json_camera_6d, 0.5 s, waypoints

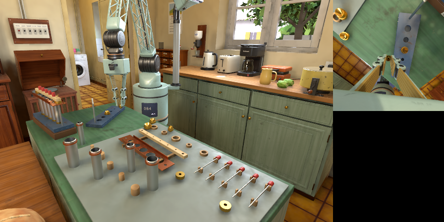R -265 -52 1134, 2 95 32, -97 -6 23, 15. Base. Camera 426, 0 -94 -34
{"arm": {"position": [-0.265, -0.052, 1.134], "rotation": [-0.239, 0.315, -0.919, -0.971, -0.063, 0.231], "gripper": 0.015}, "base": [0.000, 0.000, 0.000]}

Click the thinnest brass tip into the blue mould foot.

{"arm": {"position": [-0.320, -0.057, 1.203], "rotation": [-0.203, 0.334, -0.920, -0.979, -0.071, 0.190], "gripper": 0.008}, "base": [0.000, 0.000, 0.000]}
